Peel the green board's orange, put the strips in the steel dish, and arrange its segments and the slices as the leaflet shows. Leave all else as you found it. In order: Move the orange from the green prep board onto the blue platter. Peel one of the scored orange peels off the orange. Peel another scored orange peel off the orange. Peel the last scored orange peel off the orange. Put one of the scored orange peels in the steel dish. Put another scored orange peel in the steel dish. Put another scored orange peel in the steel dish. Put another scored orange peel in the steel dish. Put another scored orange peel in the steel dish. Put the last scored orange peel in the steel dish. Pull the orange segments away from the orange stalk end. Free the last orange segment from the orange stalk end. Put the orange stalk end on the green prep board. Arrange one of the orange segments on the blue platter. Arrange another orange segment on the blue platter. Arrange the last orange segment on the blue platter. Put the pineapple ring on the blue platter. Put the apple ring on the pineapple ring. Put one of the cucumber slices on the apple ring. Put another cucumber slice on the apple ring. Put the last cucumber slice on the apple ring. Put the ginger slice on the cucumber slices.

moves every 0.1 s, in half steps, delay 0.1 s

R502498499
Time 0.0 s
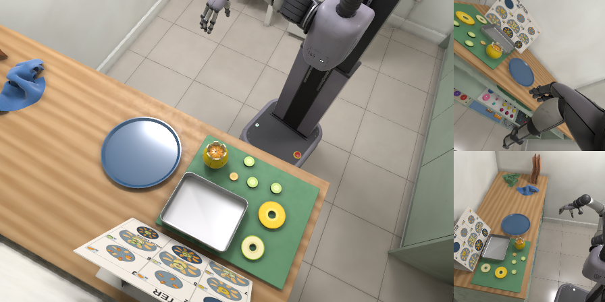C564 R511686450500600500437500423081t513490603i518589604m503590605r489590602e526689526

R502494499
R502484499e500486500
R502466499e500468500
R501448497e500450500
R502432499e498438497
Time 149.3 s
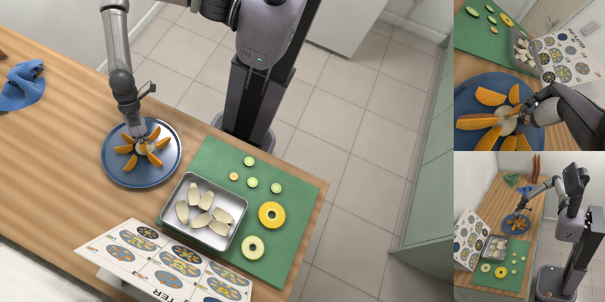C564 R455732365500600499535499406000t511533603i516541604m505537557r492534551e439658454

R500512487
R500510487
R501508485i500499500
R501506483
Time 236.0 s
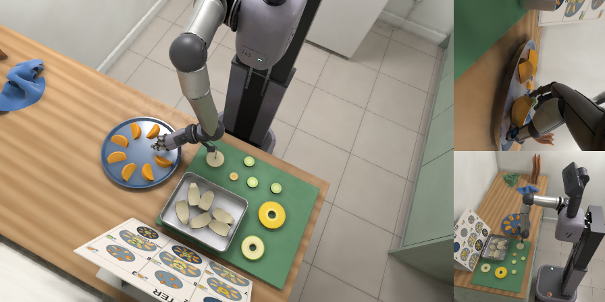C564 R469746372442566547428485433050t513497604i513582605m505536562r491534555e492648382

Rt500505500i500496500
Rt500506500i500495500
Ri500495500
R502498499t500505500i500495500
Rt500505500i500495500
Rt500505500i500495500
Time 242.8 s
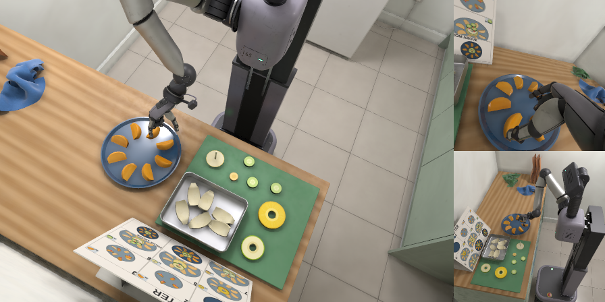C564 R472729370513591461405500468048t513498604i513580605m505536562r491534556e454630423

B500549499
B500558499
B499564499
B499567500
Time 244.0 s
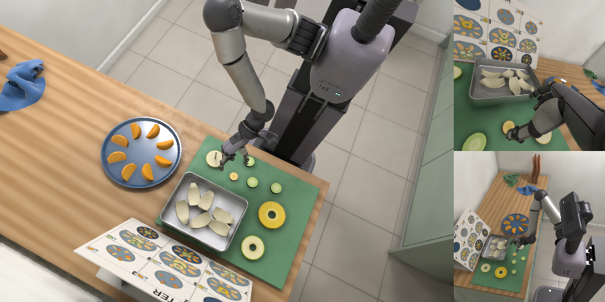C564 R528729343512591461405500468048t513498604i513580605m505536562r491534556e509630397

hold
hold
hold
hold
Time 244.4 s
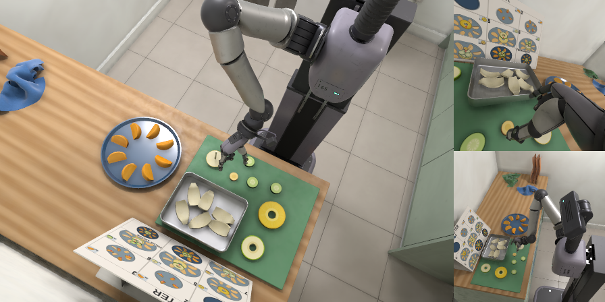C564 R527729344513591461405500468048t513498604i513580605m505536562r491534556e510630397

R525504481506490504500t500508500i500492500
R547512463511480509500t500512500i500487500
R581522435520466516500t500512500i500488500
R609528415528458520500t500501500i500498500
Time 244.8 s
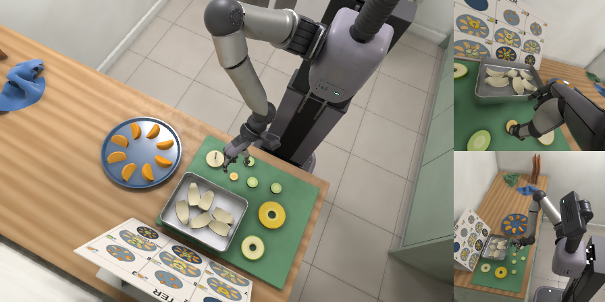C564 R531730341513593465407499463035t513506605i513571605m505536562r491534556e512630393

R628534402531450523500t500505500i500494500m500500498r500500498
R637536399534446525500t500502500i500498500m500501500r501500500
R636536402534446525500e626522392
R629534408530450521500i500498500m500500501r500500501
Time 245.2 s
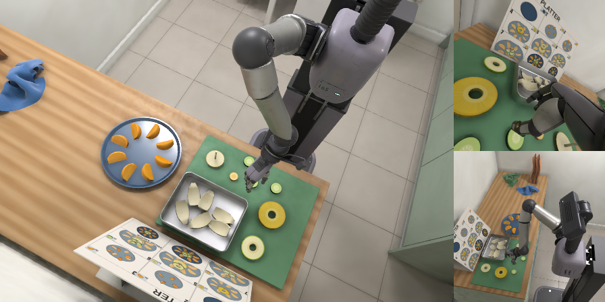C564 R549735327507598483420495440028t513511605i513566605m505537562r492534555e528631372

R606526426525460517500t500505499i500493499m500500499r500500499
R579518446518470511500t500502500i500498500m500499500r499500500
R549510469511482507500i500502500
Rt500499500m500500501r500500501
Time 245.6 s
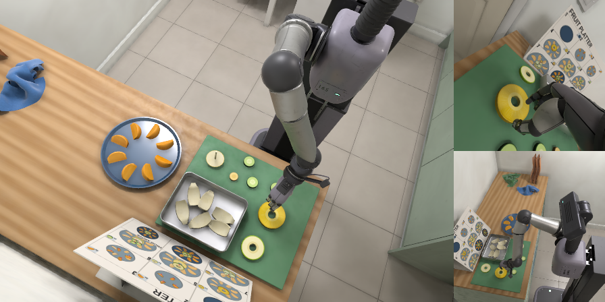C564 R564740316500600498435498424023t513514604i513563605m505536562r491534555e544634361

hold
hold
hold
R499514503
R497528503
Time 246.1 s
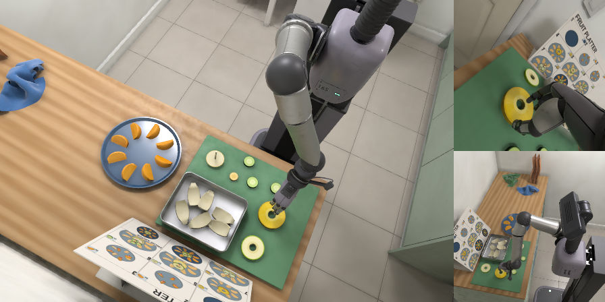C564 R566740315499600499437498423026t513513604i513566605m505536562r492534556e547635359

R497536503498498501500
R498536501
R498532501
R501528502500500500500
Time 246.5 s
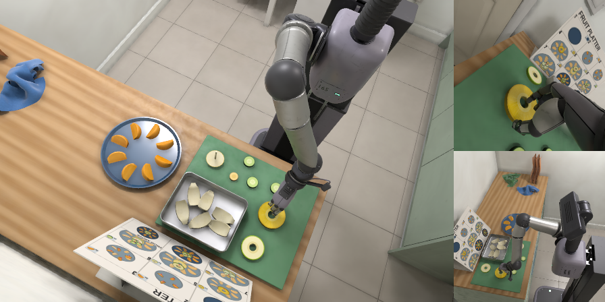C564 R566745315499600498437498422026t513513604i513566605m505536562r492534556e547639358

R501520502
hold
hold
hold
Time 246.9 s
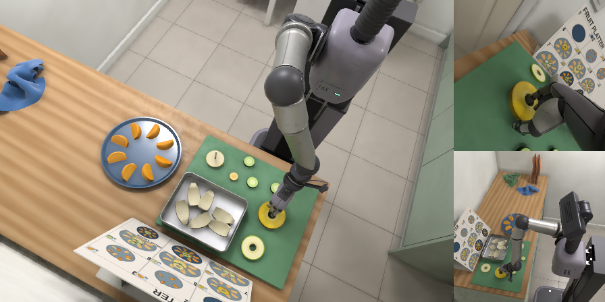C564 R566748315499600498437498422026t513513604i513566605m505536562r492534556e547642357

hold
Rt500504500i500496500
Rt500505500i500495500
Rt500505500
Rt500504500i500495500
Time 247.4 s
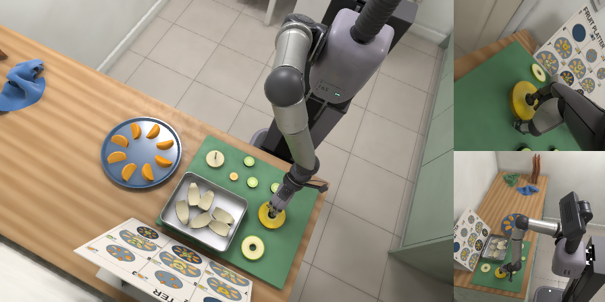C564 R566749315499600498437498422021t513516604i513562605m505536562r492534556e547642357

Rt500504500i500495500
hold
Rt500499500i500499500
Rt500504499i501495499m500500499r500500499
Rt500510498i501489497m500500497r500500497
Rt501514497i502486496
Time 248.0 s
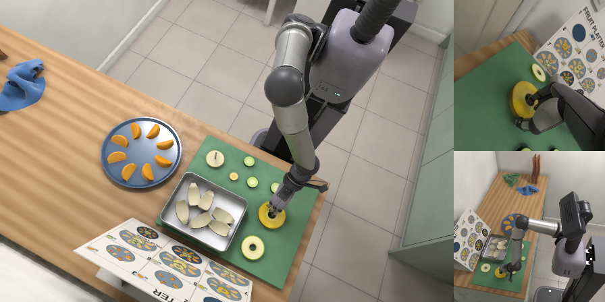C564 R566749315499600498437498422016t513519604i513559605m505536562r492534555e547642357

R502496499m500500497
R502480499t502514497i502487497m500500497r500500498
R502462499t501514497r500500498
R499442503m500500497r500500498
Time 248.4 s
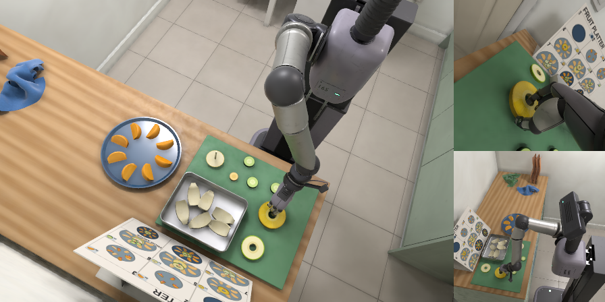C564 R566748315499600499437498422014t513520604i513558605m505536558r492534552e547642357

R495430504r500500498
R484422510500498500500
R470418517500494500500i501486496m500500498r500500498
R442424528500490500500
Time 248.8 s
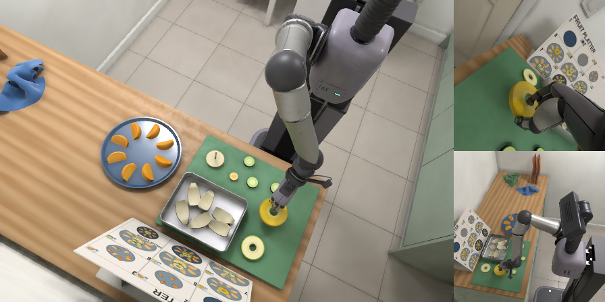C564 R564737316499600498437498422014t513520604i513558605m505536556r492534550e546634361

R415436541500486500500
R386456555500482500500m500501498r500501498
R368476565500478500500e395470603
R358490573500476500500e386486614
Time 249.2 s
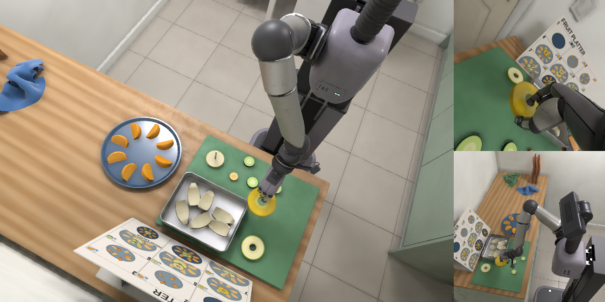C564 R548728323499600498445498417015t513520604i512558605m505537553r492535548e533622375

R353496577500476500500
R353500577500476500500r500501499
R353500577500476500500
R353500577503474501500
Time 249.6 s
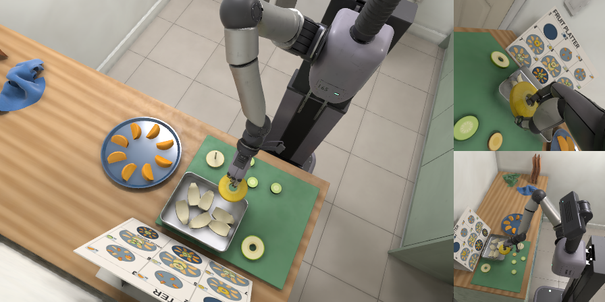C564 R528727333499600498455498411015t513520604i512558605m505538553r492536547e520622389

R353500577503476501500
R352500575501476502500
R352500575501476502500
R350500576500476500500
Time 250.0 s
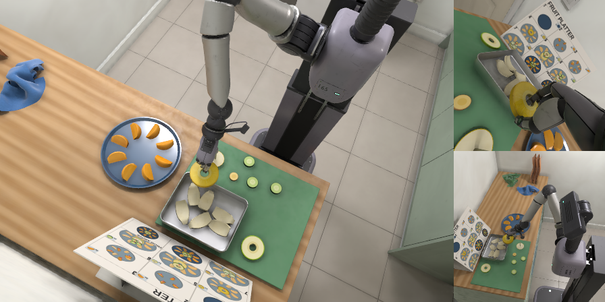C564 R505727344500600498467498406015t513520604i512558605m505538553r492536546e511623409

R350500576500474500500
R350500576502474499500
R350500576503474501500
R352500575503476501500e475560546
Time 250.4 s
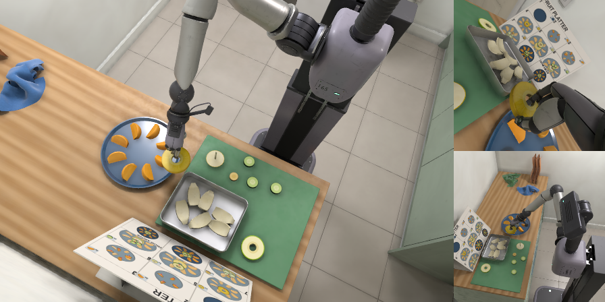C564 R481727355500600497480498402015t513520604i512558605m505538553r492536546e506629424

R356506574501476502500e473568532
R372522566501480502500
R392542555500482500500
R423562541500488500500
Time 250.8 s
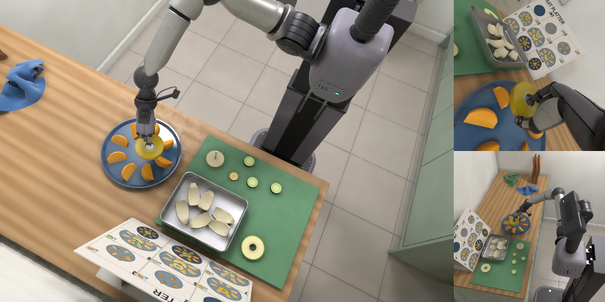C564 R459729365500600498492498400015t513520604i512558605m505538553r492536546e502639430

R450574527
R474576517
R488568508
R497548505
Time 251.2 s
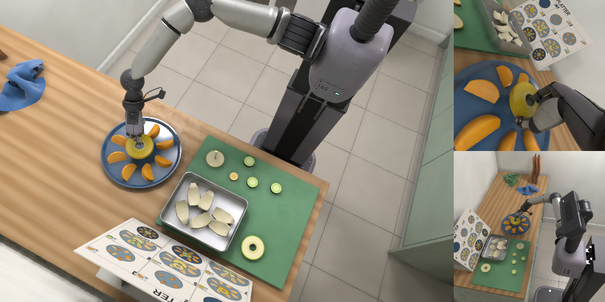C564 R451740370501600498497498400015t513520604i512558605m505538553r492536546e498652429

hold
hold
hold
hold
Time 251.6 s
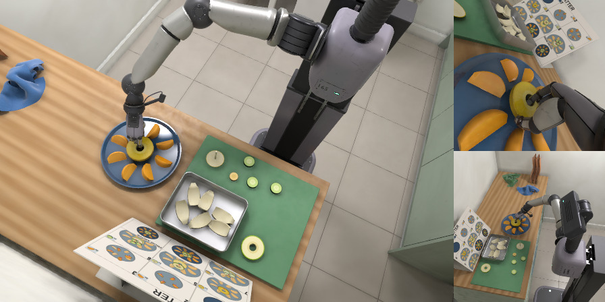C564 R451745370500600498496498400015t513520604i512558605m505538553r492536546e497657428

hold
hold
R502498499500498500500
R503496497
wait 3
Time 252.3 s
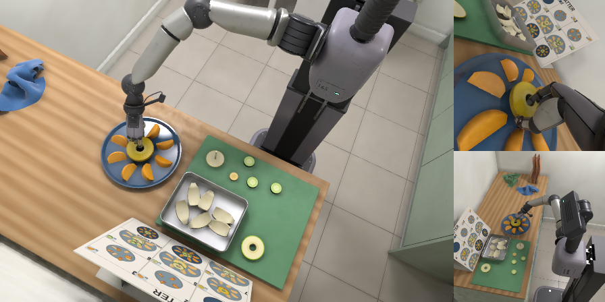C564 R451745370500600498497498400015t513520604i512558605m505538553r492536546e497657427

hold
R504506501
R505514503
R505520503
R503520501
